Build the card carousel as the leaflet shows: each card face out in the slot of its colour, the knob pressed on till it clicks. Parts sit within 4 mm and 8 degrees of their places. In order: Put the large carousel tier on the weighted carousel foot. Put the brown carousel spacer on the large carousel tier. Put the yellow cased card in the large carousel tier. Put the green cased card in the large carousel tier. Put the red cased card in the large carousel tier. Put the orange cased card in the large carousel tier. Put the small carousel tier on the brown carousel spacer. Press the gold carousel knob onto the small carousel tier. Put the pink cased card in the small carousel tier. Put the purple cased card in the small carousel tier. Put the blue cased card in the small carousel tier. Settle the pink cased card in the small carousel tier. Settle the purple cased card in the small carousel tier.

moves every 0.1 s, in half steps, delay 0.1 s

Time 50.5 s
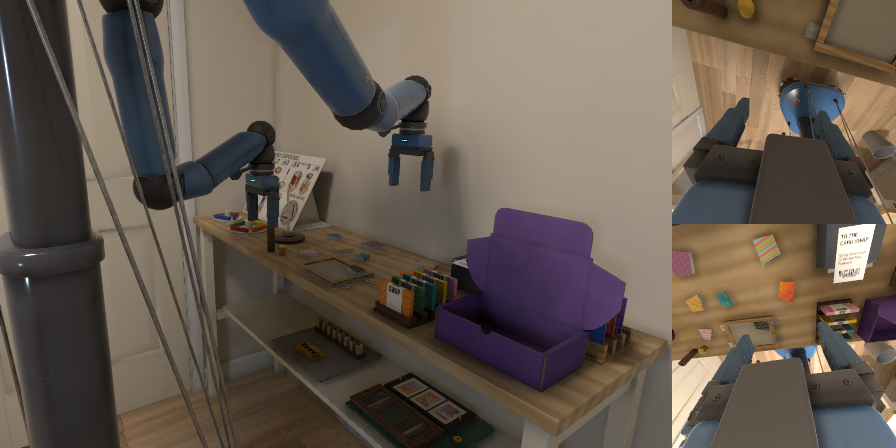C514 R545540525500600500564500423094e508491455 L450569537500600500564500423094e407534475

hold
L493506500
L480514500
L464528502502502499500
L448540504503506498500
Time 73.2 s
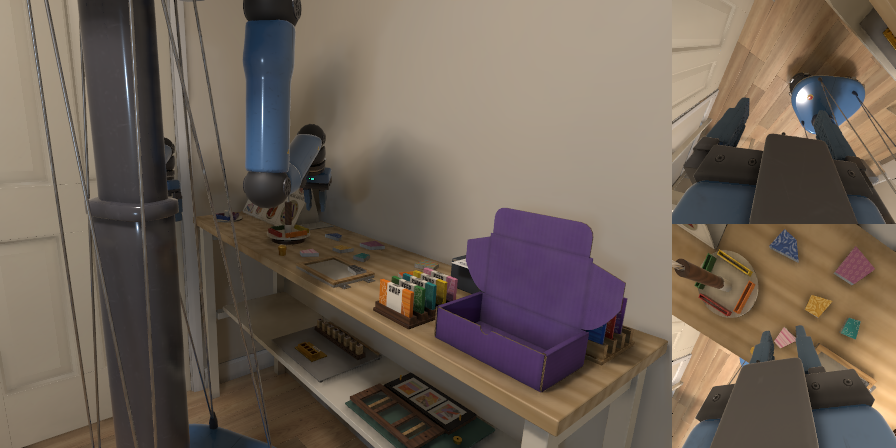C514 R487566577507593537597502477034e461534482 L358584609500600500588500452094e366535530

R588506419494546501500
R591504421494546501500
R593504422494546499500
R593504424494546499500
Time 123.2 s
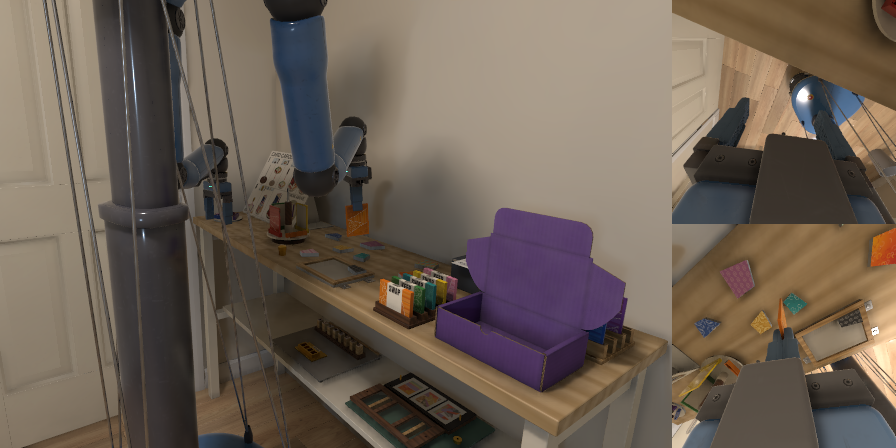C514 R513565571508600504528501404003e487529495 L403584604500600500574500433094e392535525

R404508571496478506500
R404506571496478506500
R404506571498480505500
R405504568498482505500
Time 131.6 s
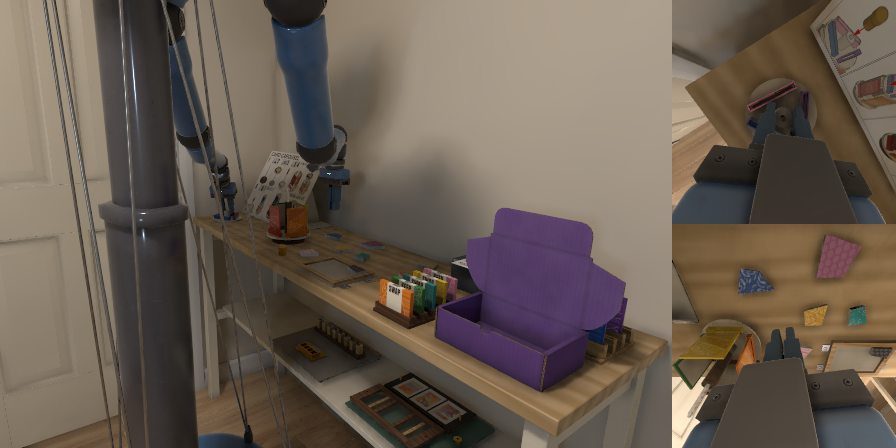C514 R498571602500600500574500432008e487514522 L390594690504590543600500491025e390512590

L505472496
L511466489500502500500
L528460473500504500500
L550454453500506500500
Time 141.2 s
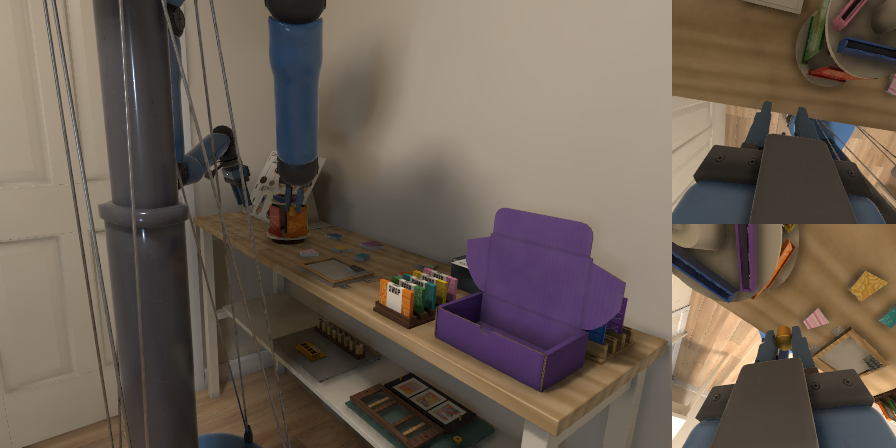C514 R466567586490599500599510490024e476524508 L423571613524595518559500419036e392535527

R484432591500500489500
R471446592502500488500
R467464577502500490500
R469480556503500492500
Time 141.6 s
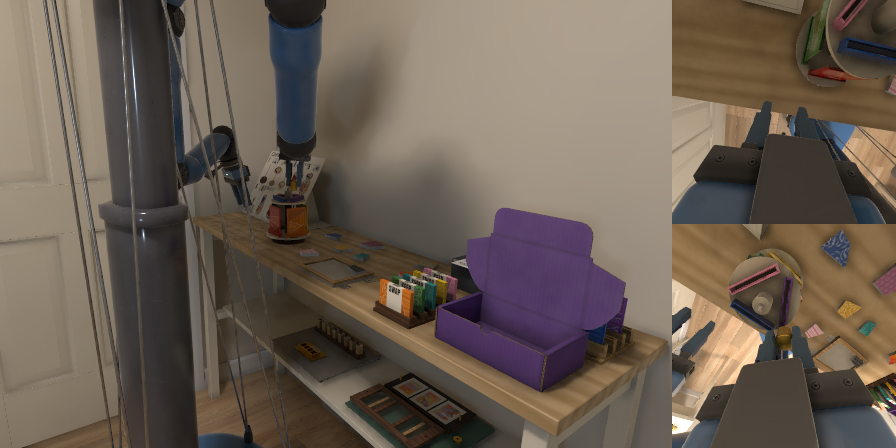C514 R464551606496600499599504490024e473509529 L423571613524595518559500419036e392535527

R481496532
R492502512
hold
R502500499500500500500
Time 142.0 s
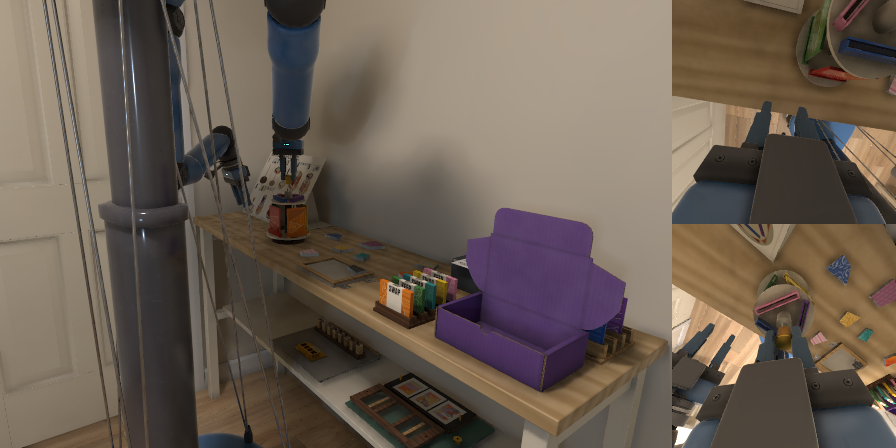C514 R459549615500600500600500490024e470501536 L423571613524595518559500419036e392535527

hold
R500500500
R498502501
R497508499
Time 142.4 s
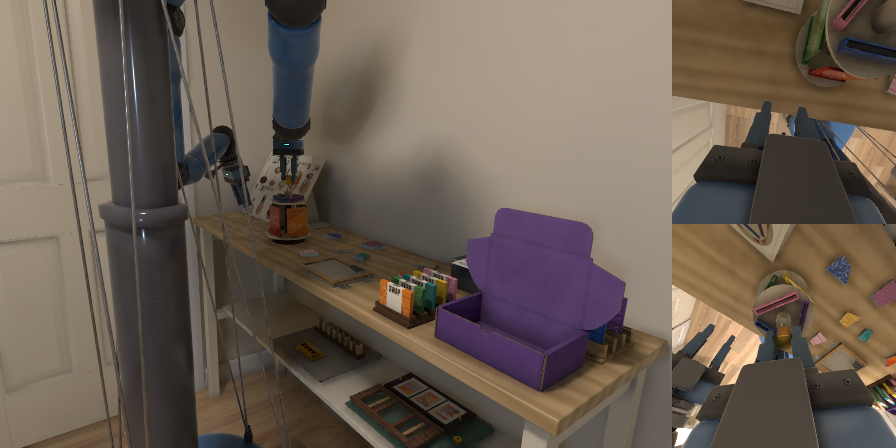C514 R460549615500600500600500490024e470501536 L423571613524595518559500419036e392535527

R500512500
R502514499
R500516500
R499520498
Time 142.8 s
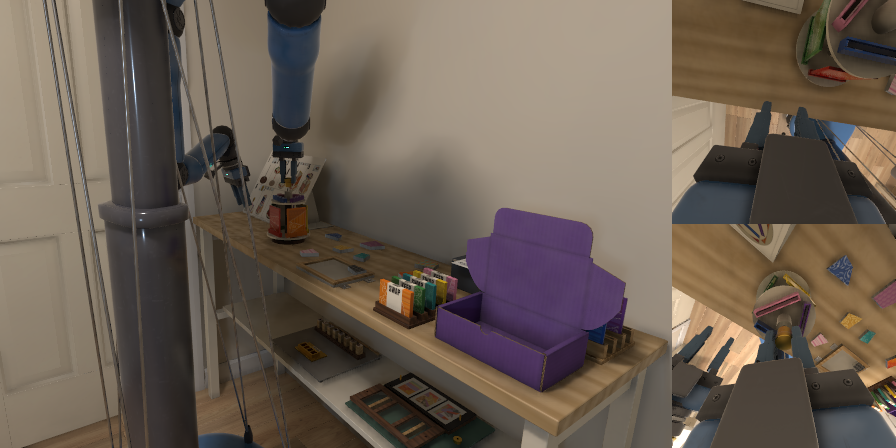C514 R459552615500600500600500490024e470501536 L423571613524595518559500419036e392535527

R500520500
R500520500
R499522498
R502530499
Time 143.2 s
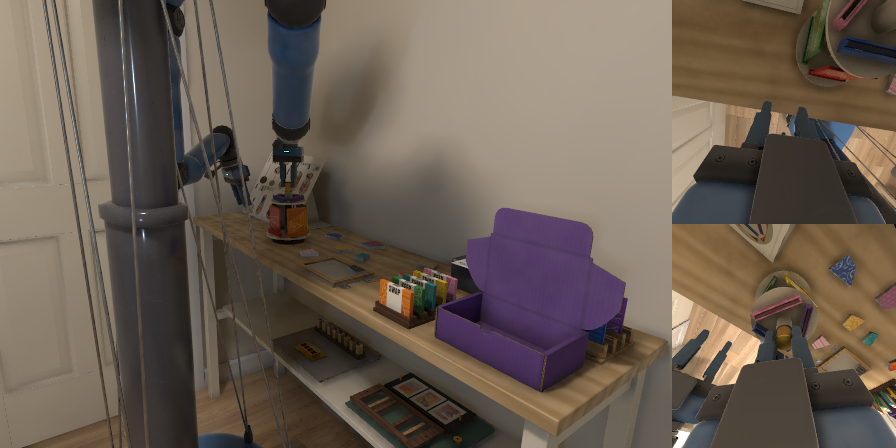C514 R459555615500600500600500490024e470501535 L423571613524595518559500419036e392535527

R502534499
R502536499
hold
R502534499
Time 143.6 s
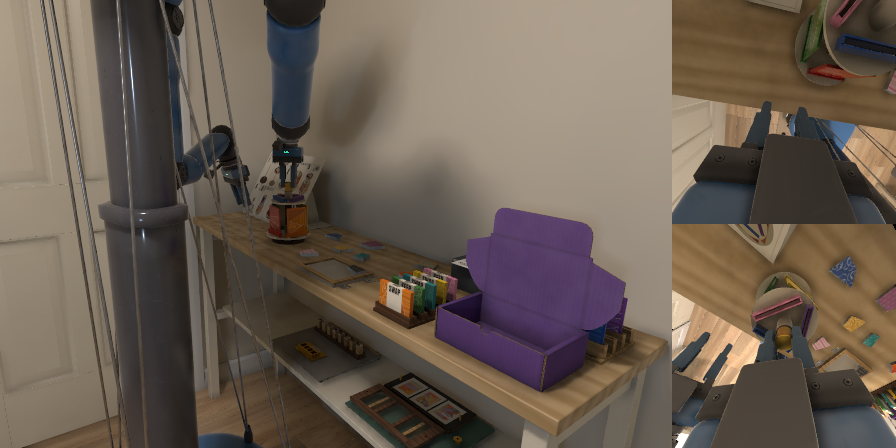C514 R459555615500600501600500490024e470500536 L423570612524595518559501419036e392534527

hold
R502532499
R502520499
R502508499
R502500499
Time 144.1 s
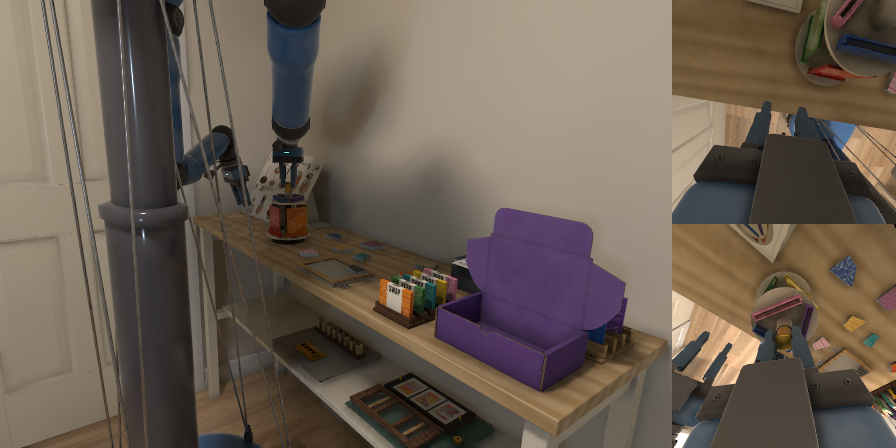C514 R459555615500600501600500490024e470501535 L423571613524595518559500419036e392535527

R502496499
hold
hold
R500496500499500498512
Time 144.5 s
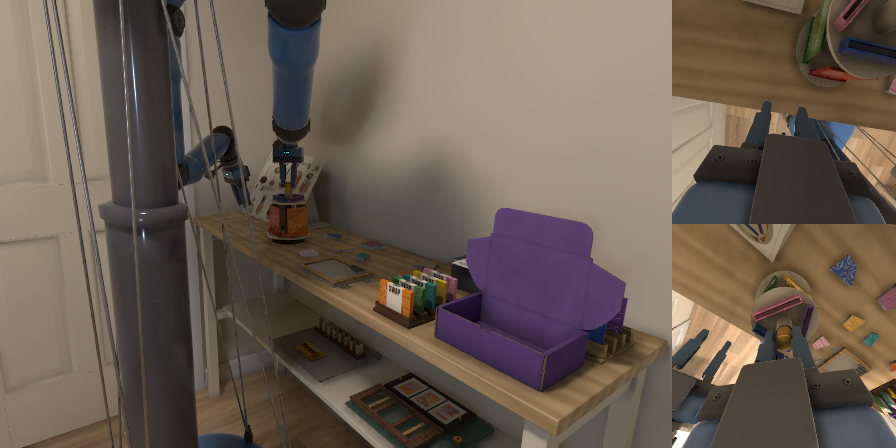C514 R459555615500600500600500490024e470501535 L423571613524595518559500419036e392535527

hold
hold
hold
hold
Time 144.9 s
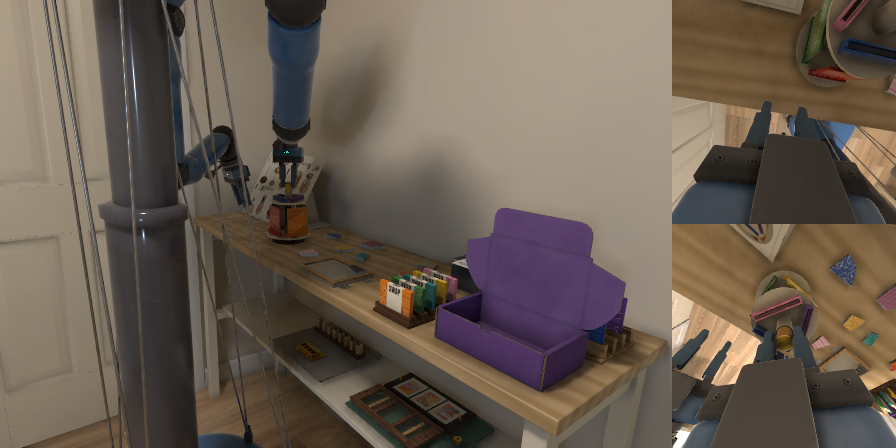C514 R459555615500600500600500490034e470501535 L423571613524595518559500419036e392535527

hold
R499496498
R500490500
R500480500
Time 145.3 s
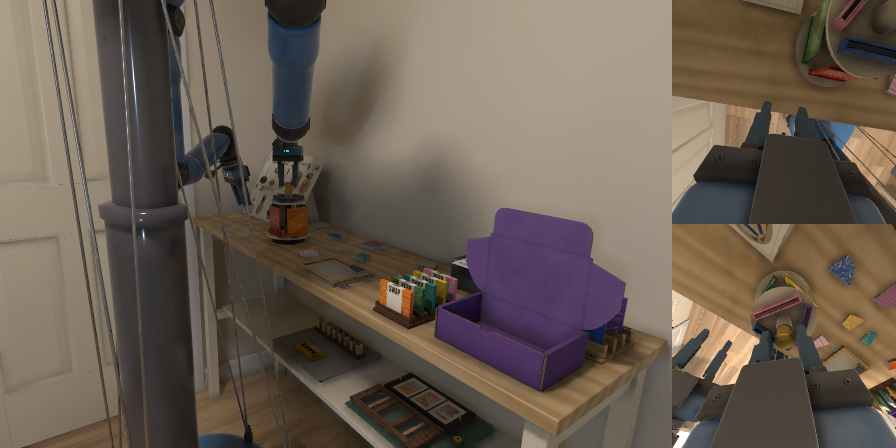C514 R459554615500600500600500490036e469501535 L423571613524595518559500419036e392535527

R500466500
R506464498
R516478491503498501500
R539490479503496501500
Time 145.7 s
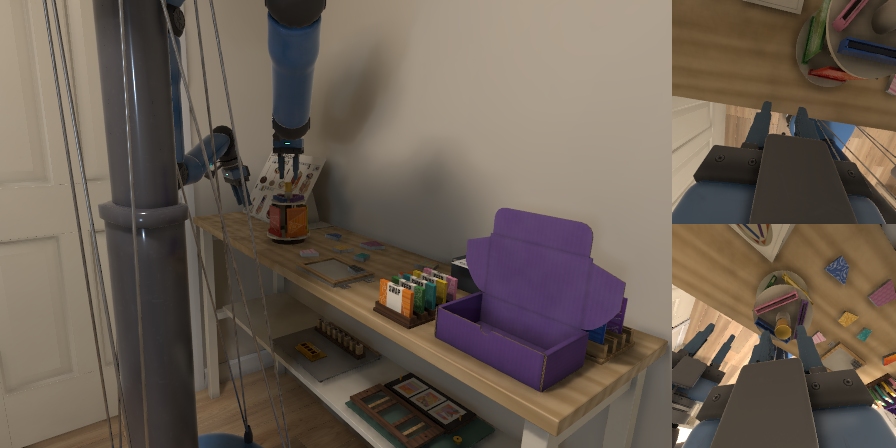C514 R460548614500600500600500490036e470500536 L423571613524595518559500419036e392535527

R568496465504492500500
R586500453509490501500
R597506442509490501500
R597512436508488499500
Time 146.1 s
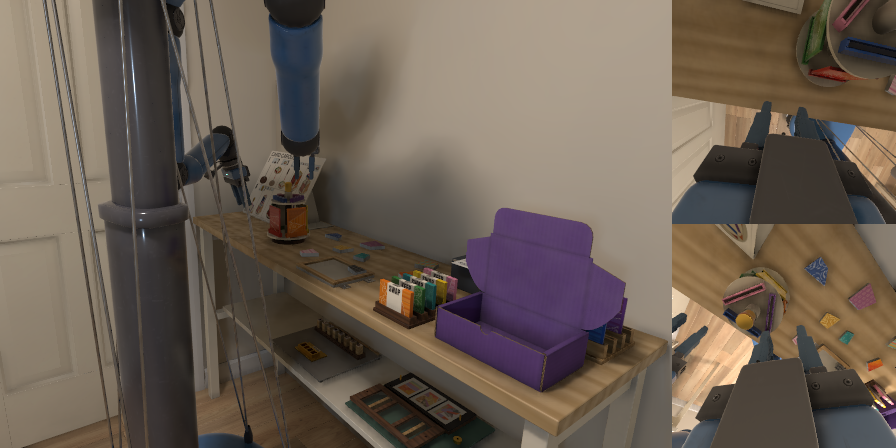C514 R476547606499600506600501497036e476510528 L423571613524595518559500419036e392535527

R593516433507488497500
R590518430507488497500
R589518428506488498500
R587520424504488498500
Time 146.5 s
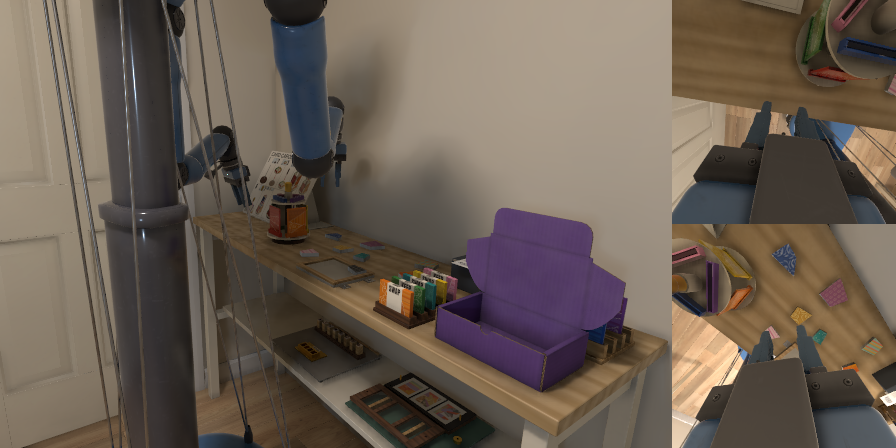C514 R497551590500599512600500506036e485521512 L423571613524595518559500419036e392535527

R585522423504488498500
R584522421504488498500
R583522418503488497500
R578522417503490497500
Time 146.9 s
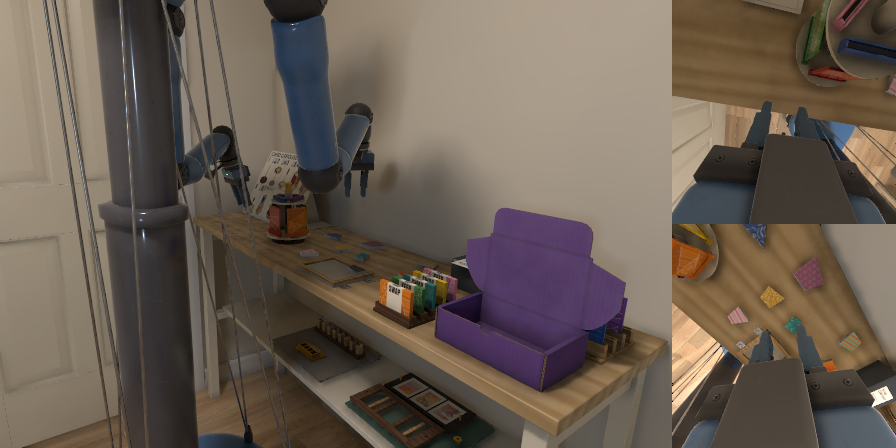C514 R516555573499599515599498516036e490528497 L423571613524595518559500419036e392535527

R577522415500490496500
R577522414498488496500
R576522412498488496500
R576522412498490496500
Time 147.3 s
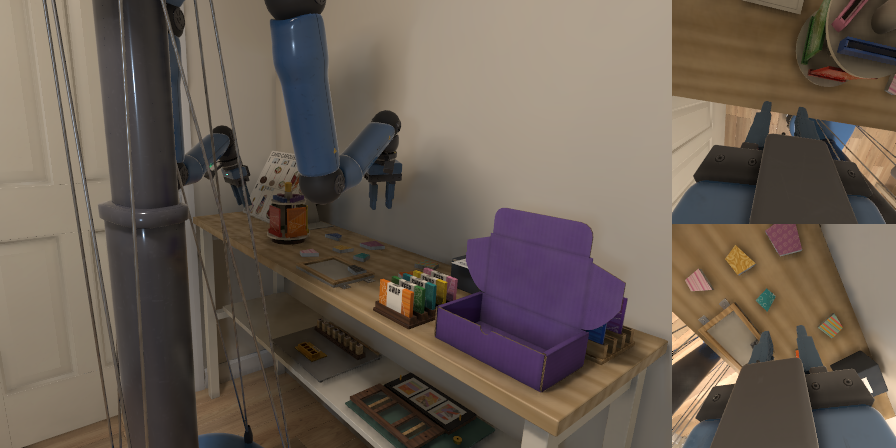C514 R533560554500599516597496524036e491532484 L423571613524595518559500419036e392535527

R575520410497490497500
R572520409497490497500
R572518409494490496500
R572518409494490496500
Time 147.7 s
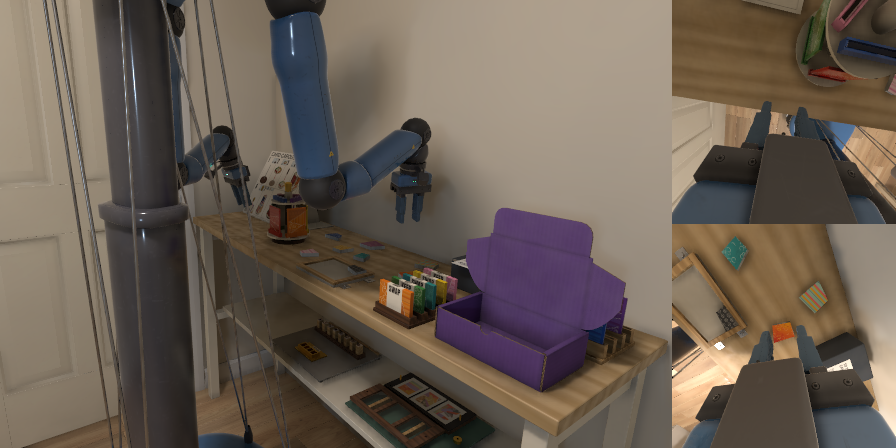C514 R550565533500599515595495532036e491533477 L423571613524595518559500419036e392535527

R573518406494490496500
R573516406492490497500
R573514404492490497500
R571512405492490497500
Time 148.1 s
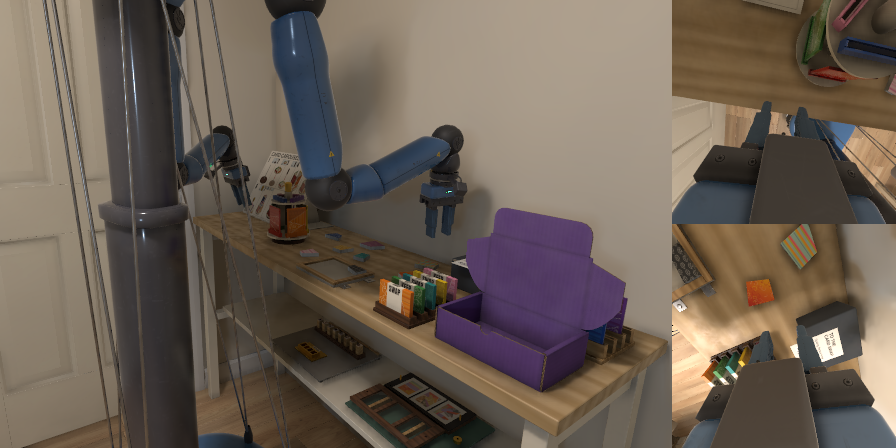C514 R566568513501599511591494540036e495533474 L423571613524595518559500419036e392535527

R571510405490490498500
R572510403490490498500
R572508403490490498500
R573506404490492498500
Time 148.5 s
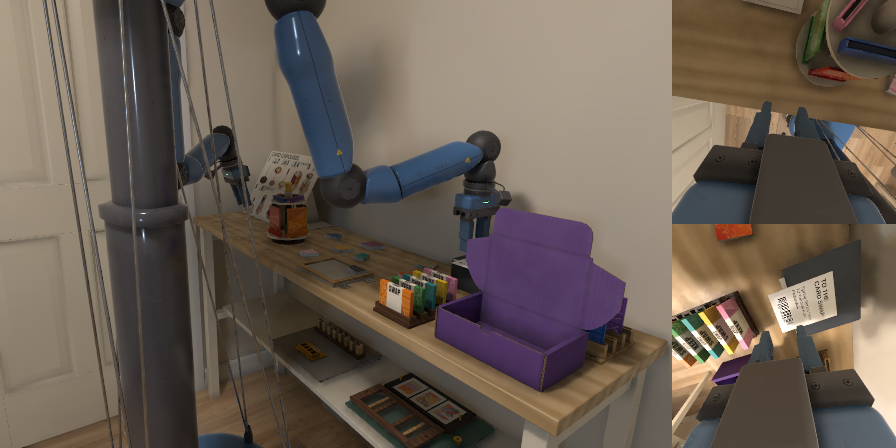C514 R581571491502600505588496548036e503531471 L423571613524595518559500419036e392535527

R575504404490492498500
R572502403490492498500
R573500404490492498500
R566498414490492498500
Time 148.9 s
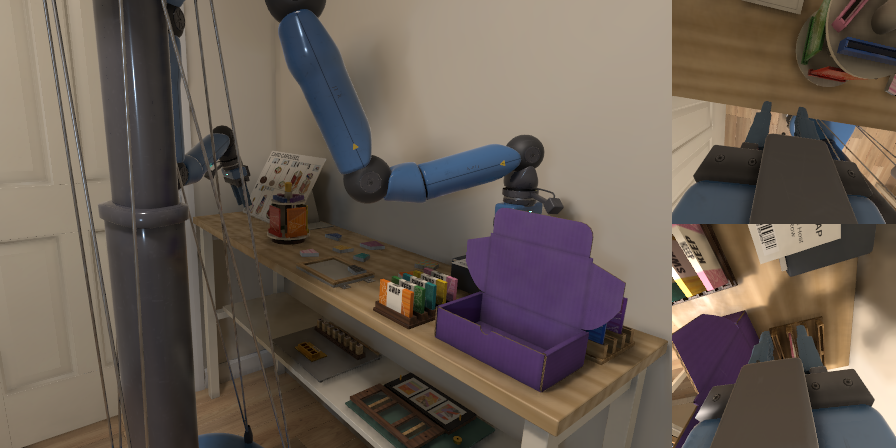C514 R597572469503600499585498553036e514527467 L423571613524595518559500419036e392535527

R557496428490494498500
R540498451495496498500
R521500474497498499500
R509500490
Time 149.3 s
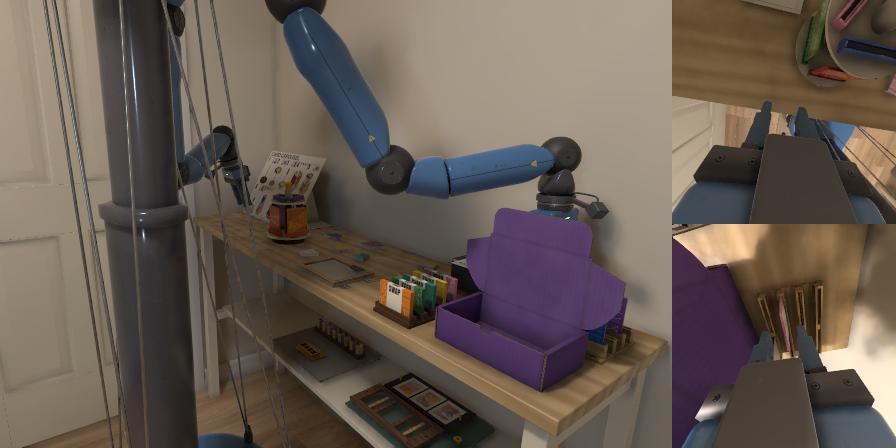C514 R607572455504600495582500557036e525522463 L423571613524595518559500419036e392535527

hold
hold
hold
hold
